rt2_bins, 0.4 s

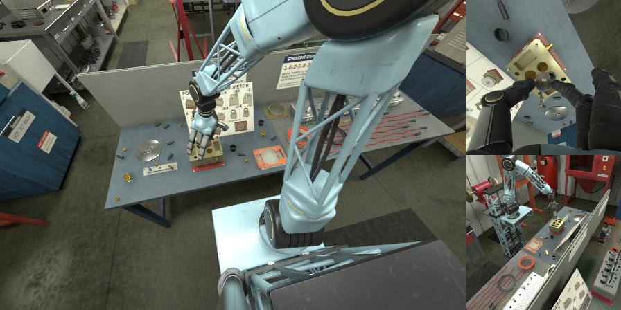R 505 206 1019, 4 10 -99, -75 66 4, 31, tips 0 -28 176, 30 98 175, 0 26 178, -30 98 175. Base. Camera 9 188 1614, 54 -12 -83, -22 -98 0

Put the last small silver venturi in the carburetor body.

0 128 128 99 129 127 147 229 128 128 128 128 128 128 128 128 128 128 128 128 128 128 128
